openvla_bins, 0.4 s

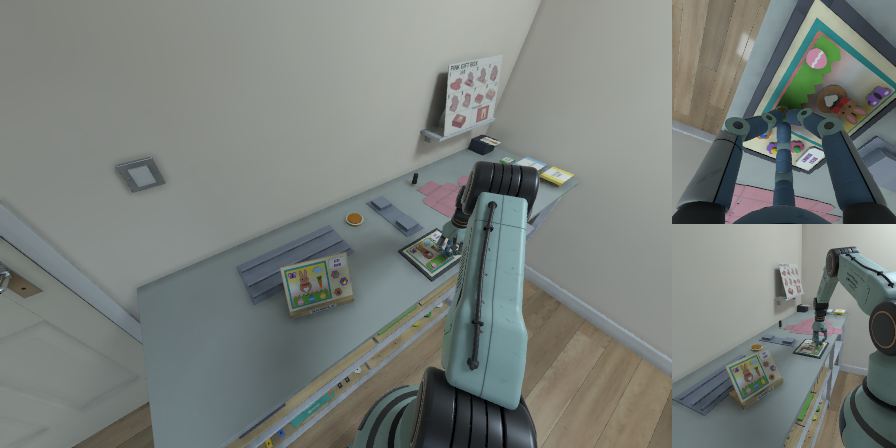R 422 106 951, 0 73 68, -57 -56 61, 5, tips 0 -10 147, 9 6 147, -9 5 147. Base. Camera 769, 0 -73 -68

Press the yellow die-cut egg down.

128 129 129 128 128 128 0 128 133 126 124 125 125 133 125 125 128 128 128
